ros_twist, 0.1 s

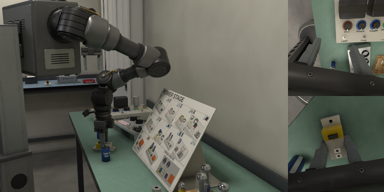R 232 -161 29, 1 0 -100, 76 65 1, 33. L 438 271 312, 0 0 -100, 82 -57 0, 60. Base. Camera -441 -1248 490, 63 76 -19, 77 -64 -1

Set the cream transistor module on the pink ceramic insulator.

right_twist: {linear: {x: 0.062, y: 0.040, z: 0.190}, angular: {x: 0.01, y: 0.00, z: -0.39}}
right_gripper: {position: 0.000}
left_twist: {linear: {x: 0.000, y: 0.000, z: 0.000}, angular: {x: 0.00, y: 0.00, z: 0.00}}
left_gripper: {position: 0.060}
cmd_vel: {linear: {x: 0.000, y: 0.000}, angular: {z: 0.00}}
